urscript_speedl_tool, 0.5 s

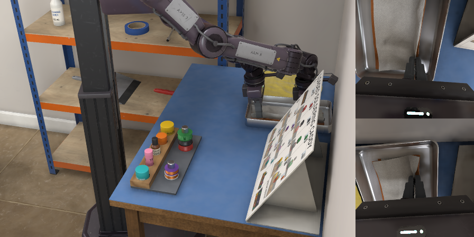R 407 943 1456, 15 99 -3, -22 0 -97, 2. L 244 943 1493, 15 99 -3, -22 0 -98, 2. Base. Camera 1755, -2 54 84, 100 4 0

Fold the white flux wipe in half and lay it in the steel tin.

speedl(in_tool([0.000, 0.000, 0.000, 0.00, 0.00, -0.02]), a=5) # right
rq_move(222) # right
speedl(in_tool([0.000, -0.001, 0.000, 0.00, 0.00, 0.00]), a=5) # left
rq_move(222) # left
set_base([0.000, 0.000, 0.000])
